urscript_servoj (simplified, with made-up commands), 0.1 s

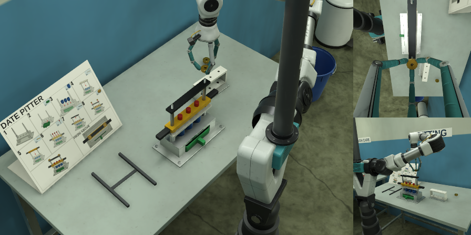R joints -23 113 46 116 -65 95 -97, 385 -295 300, 0 0 -100, 75 -67 0, 27, tips 0 -20 199, 17 10 199, -18 10 199. Torso joints 300. Base. Camera -212 915 1503, 35 -58 -74, -86 -51 0
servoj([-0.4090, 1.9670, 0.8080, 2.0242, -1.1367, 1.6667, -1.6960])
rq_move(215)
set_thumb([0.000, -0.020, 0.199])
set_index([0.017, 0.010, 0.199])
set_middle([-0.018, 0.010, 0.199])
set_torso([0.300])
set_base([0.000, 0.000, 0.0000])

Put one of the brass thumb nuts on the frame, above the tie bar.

servoj([-0.4162, 1.9637, 0.8023, 2.0326, -1.1458, 1.6553, -1.6926])
rq_move(237)
set_thumb([0.000, -0.012, 0.197])
set_index([0.009, 0.005, 0.196])
set_middle([-0.008, 0.002, 0.195])
set_base([0.000, 0.000, -0.0002])
